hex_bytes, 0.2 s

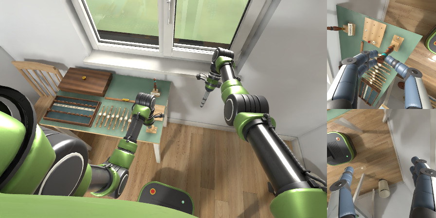R 245 747 533, 2 100 9, 43 -9 90, 126, tips 0 -75 146, 12 74 147, -12 74 147. L -82 847 430, -2 90 43, 5 43 -90, 17, tips 0 18 145, 12 -16 147, -12 -17 146. Camera 1034, 0 86 50, 100 0 0

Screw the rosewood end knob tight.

80080080080080080000080080080080080080080080080080F7FD8087FE5A7315DD3800800800800800800800800800
